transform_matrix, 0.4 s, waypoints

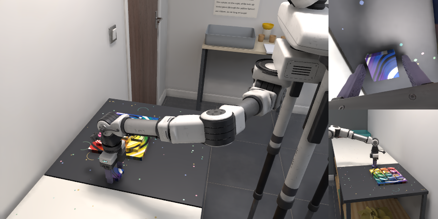R 759 254 15, 0 -1 -100, -10 -99 1, 70. Base. Camera 438 934 749, 17 -83 -52, -98 -22 3
matrix: 0.995 -0.101 -0.004 0.759 -0.101 -0.995 -0.009 0.254 -0.003 0.009 -1.000 0.015; gripper: 0.070
base: 0.000 0.000 0.000

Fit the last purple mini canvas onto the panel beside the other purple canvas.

matrix: 0.995 -0.102 -0.002 0.759 -0.102 -0.995 -0.008 0.254 -0.001 0.008 -1.000 0.016; gripper: 0.048
